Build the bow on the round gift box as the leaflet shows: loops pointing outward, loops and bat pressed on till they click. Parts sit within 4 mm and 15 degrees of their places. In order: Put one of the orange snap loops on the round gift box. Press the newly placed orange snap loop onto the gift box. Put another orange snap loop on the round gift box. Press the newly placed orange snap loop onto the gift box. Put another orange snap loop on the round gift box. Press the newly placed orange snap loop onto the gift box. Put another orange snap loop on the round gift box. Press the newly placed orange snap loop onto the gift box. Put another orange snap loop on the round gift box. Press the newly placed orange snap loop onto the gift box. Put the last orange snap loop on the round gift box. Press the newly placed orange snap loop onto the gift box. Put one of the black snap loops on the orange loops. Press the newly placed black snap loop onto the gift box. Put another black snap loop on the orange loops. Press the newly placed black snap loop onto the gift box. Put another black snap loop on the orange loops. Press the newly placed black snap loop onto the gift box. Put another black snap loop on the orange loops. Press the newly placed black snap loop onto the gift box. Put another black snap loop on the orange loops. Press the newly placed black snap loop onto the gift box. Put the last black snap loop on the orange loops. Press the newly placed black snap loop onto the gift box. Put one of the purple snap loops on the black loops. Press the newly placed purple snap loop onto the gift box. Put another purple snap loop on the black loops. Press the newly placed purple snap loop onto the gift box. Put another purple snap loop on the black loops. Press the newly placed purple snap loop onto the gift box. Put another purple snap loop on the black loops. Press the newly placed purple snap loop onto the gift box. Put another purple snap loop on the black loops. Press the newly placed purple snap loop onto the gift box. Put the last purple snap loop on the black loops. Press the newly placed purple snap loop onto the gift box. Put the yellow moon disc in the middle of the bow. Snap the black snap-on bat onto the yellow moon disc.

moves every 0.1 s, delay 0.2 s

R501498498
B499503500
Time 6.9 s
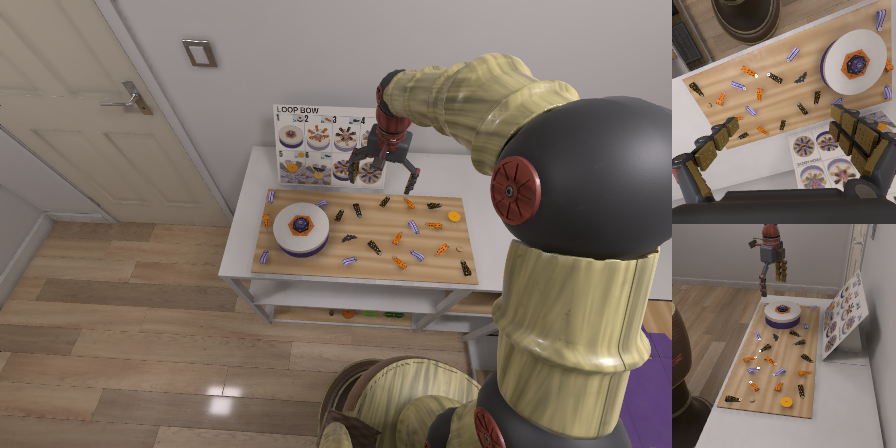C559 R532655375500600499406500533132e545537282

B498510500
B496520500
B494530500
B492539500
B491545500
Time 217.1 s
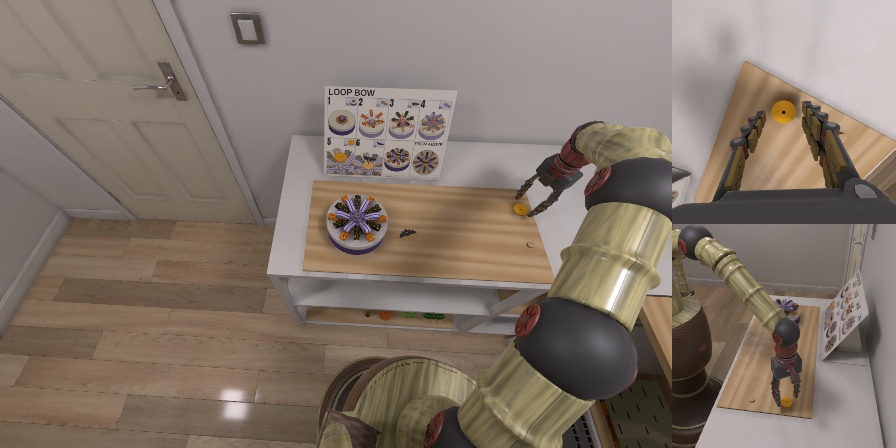C559 R658696388500600500545500411057e604579309

hold
R498506498
R497513498
R497515498
R499509499
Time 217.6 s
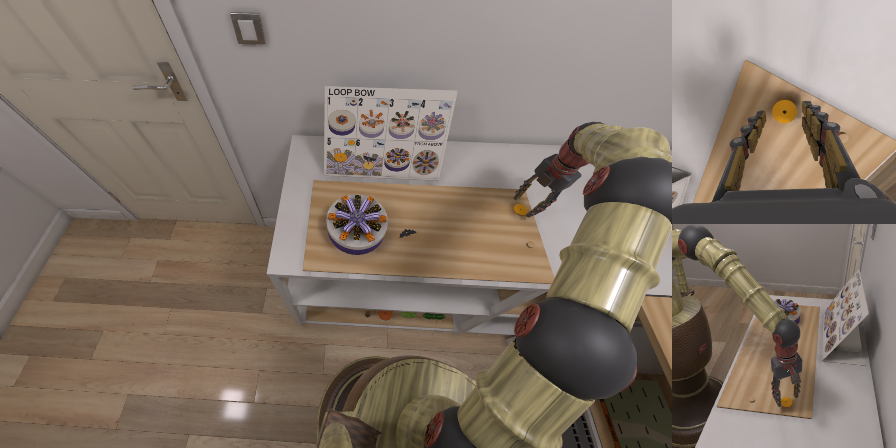C559 R657698388500600500545500411057e604579310

R499504498
hold
hold
R499498500500500500481
hold
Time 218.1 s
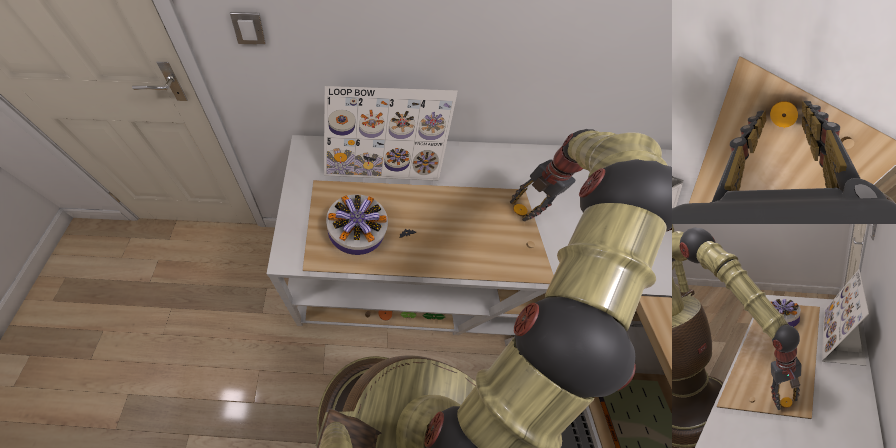C559 R657702388500600500545500411058e604581310

hold
hold
hold
hold
hold
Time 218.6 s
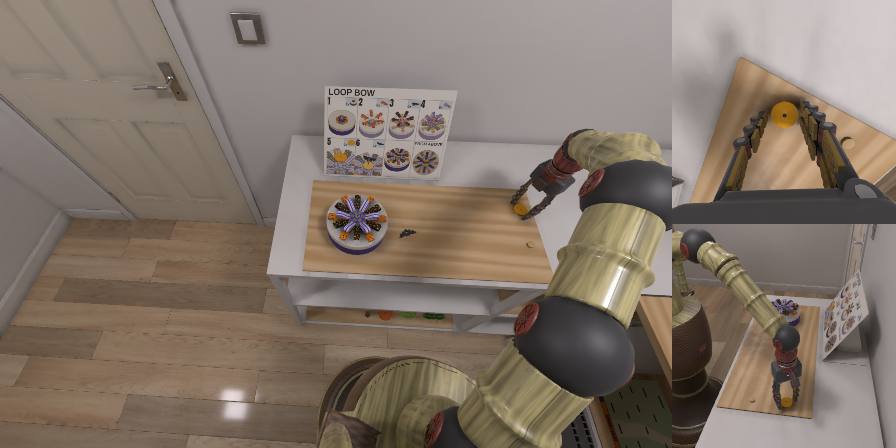C559 R657702388500600500545500411048e604582310

hold
hold
R500498499500500500495
hold
hold
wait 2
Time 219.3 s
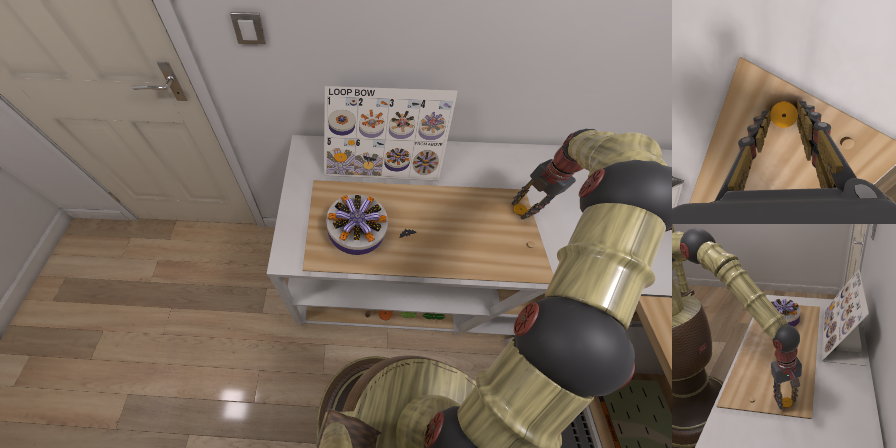C559 R657702388500600500545500411042e605582310

hold
R497487499
R493475498
R482466497
R468466495
R456470494
R449475494
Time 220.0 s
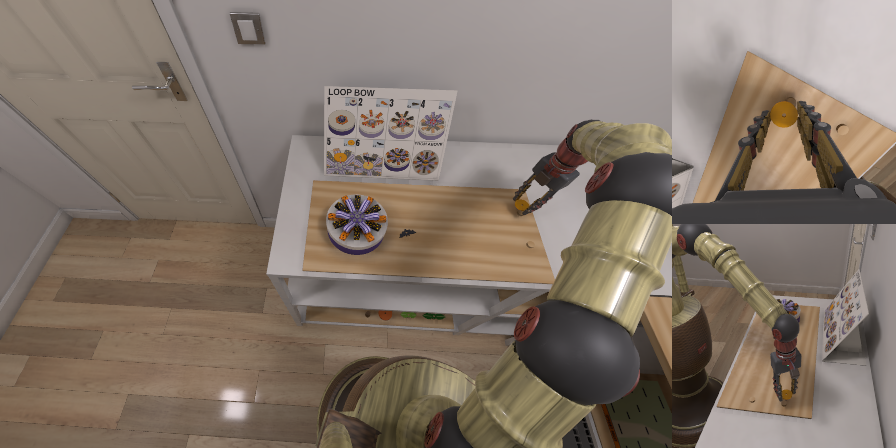C559 R650691387500600501545501411042e599572307

R445482493
R444486493
R444489492
R443490492
R444491493
